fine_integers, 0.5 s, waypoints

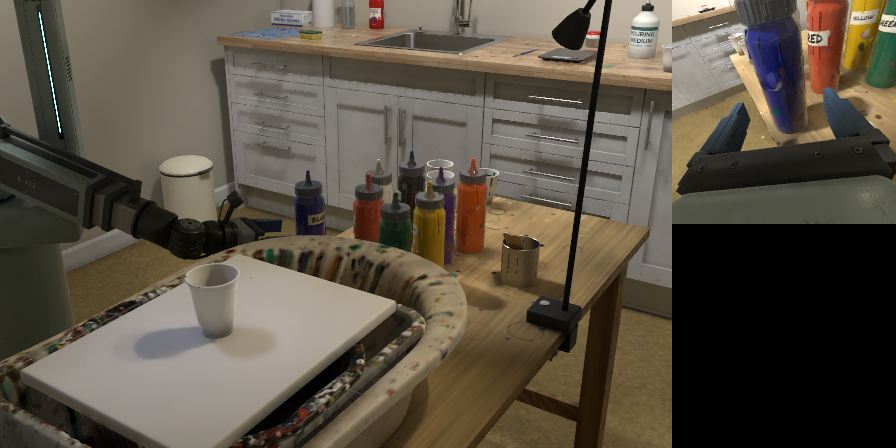R 243 663 84, -34 92 -18, 94 35 0, 94. Camera 1681 568 703, -91 13 -39, 15 99 -3
24276,66302,8444,-10482,-15045,-8762,9400

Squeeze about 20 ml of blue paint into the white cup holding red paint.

21951,73001,6555,-10363,-14551,-9083,9100
